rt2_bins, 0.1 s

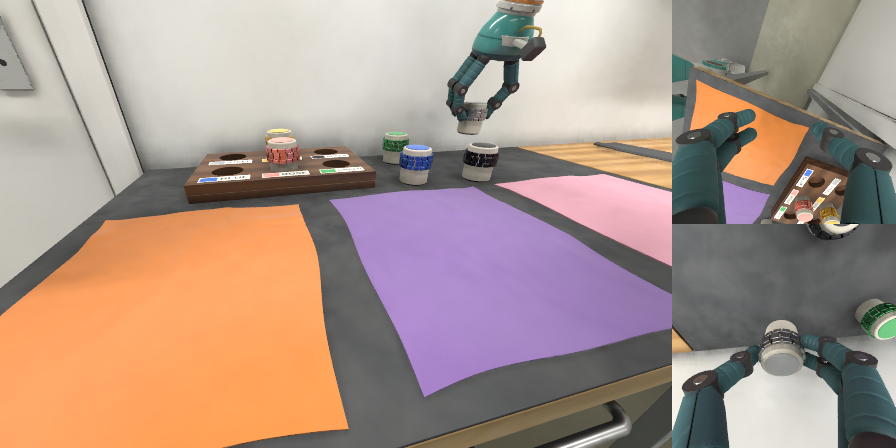R 649 -408 893, 31 0 -95, 6 100 2, 41, tips 0 -33 145, 12 25 146, -12 25 146. L 431 207 931, 0 0 -100, 94 33 0, 61, tips 0 40 145, 12 -39 147, -12 -38 147. Base. Head -14 29. Camera 185 -23 945, 85 -22 -48, -25 -97 0

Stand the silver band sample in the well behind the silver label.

0 129 142 133 128 127 131 203 128 128 128 128 128 128 128 128 128 128 128 128 128 128 128 129 128 128 128 128 128 128 128 128 128 128 128 128 128 128
